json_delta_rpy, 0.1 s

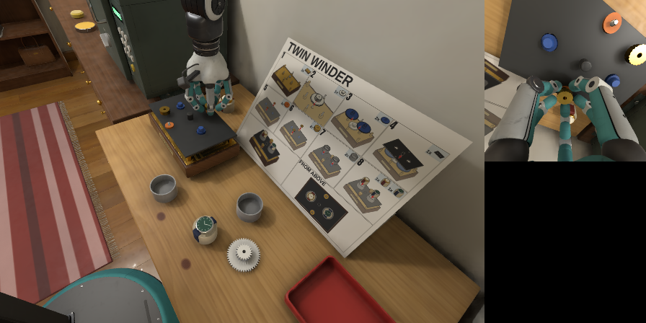R 583 283 99, 0 0 -100, 28 96 0, 30, tips 0 -23 147, 23 -7 147, 14 19 147, -14 18 147, -22 -7 147. Camera 396 -240 505, 33 57 -76, 89 -45 5

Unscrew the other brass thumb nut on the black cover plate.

{"arm": {"rotation": {"roll": 0.1, "pitch": -0.5, "yaw": -11.2}}}
